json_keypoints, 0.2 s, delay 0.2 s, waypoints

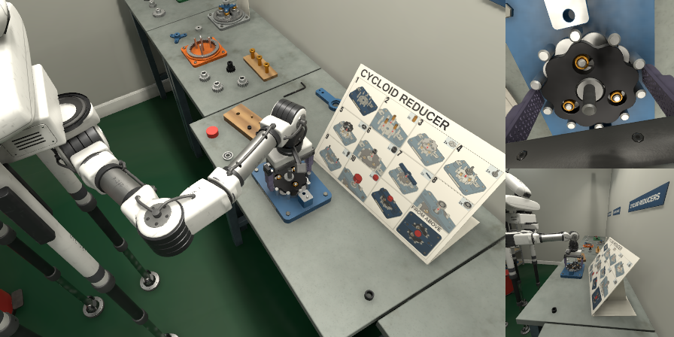R 700 -207 46, 0 -1 -100, -100 -7 0, 110. Base. Camera 411 -754 846, 21 60 -77, 90 -42 -9
{"arm": {"points": [699.9, -206.4, 165.8, 765.0, -202.6, 45.8, 635.3, -211.4, 45.7]}, "base": [0.0, 0.0, 0.000]}

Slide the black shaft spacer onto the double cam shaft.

{"arm": {"points": [700.6, -206.9, 168.8, 762.5, -203.2, 48.5, 637.7, -210.7, 49.1]}, "base": [0.3, 0.5, 0.000]}
